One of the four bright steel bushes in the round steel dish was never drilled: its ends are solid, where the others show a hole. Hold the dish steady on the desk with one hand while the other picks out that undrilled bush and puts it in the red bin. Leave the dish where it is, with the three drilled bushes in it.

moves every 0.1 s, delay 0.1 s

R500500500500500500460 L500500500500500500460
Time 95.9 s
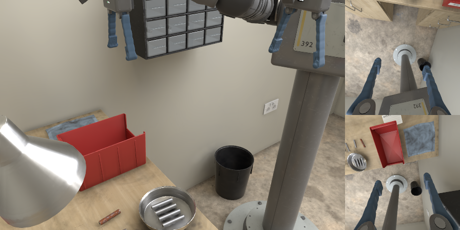C531 R461573466500600500446500584124e538529441 L581567434500600500446500584124e649509386

R502504495500497500460 L497504495500499501460
R505510487500493500460 L492510487501496502460
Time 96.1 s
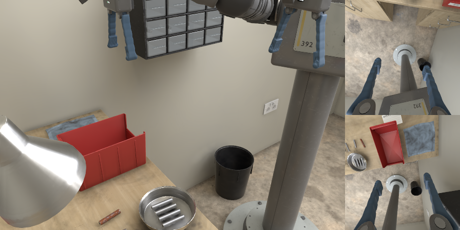C531 R461573466500600500446500584124e538529441 L581567434500600500446500584124e649509386

R509519476500487500500 L484518475501493505500
R512527466500482500460 L477526463502490507500
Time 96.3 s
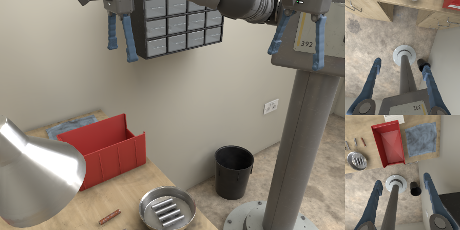C531 R462575464500600500443500582115e539530440 L579569432499600501444499583123e649510385

R515533458500477500467 L472532455502488509460
R517537454500475500500 L470536450502487510460
